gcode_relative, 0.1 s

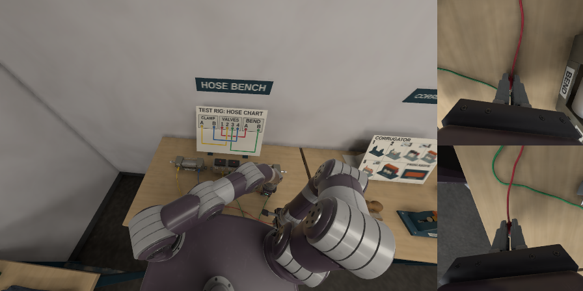R 201 -269 58, 1 0 -100, 100 2 1, 10. L 373 -225 23, 0 0 -100, 97 -24 0, 11. Base. Camera 17 6 900, 62 7 -78, 12 -99 0

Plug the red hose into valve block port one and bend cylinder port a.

T1 G91 G1 X9.5 Y3.9 Z0.9 A0.0 B0.0 C4.0 S0.0
T2 G91 G1 X1.3 Y19.2 Z8.0 A-0.1 B0.1 C6.1 S0.0
